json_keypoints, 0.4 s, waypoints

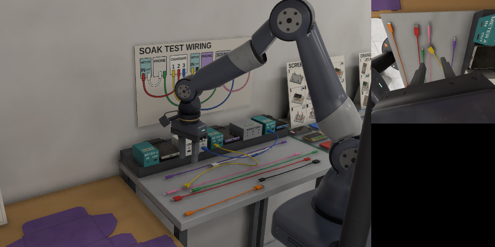R 445 248 105, 1 -1 -100, 97 25 0, 40. Base. Camera -379 798 591, 78 -51 -35, -54 -84 1
{"arm": {"points": [444.3, 248.8, 224.6, 415.8, 240.3, 104.4, 474.3, 255.7, 104.7]}, "base": [0.0, 0.0, 0.000]}

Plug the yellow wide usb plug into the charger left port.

{"arm": {"points": [439.2, 261.3, 198.9, 411.1, 250.2, 78.9, 467.1, 272.9, 78.9]}, "base": [0.1, 0.0, 0.000]}
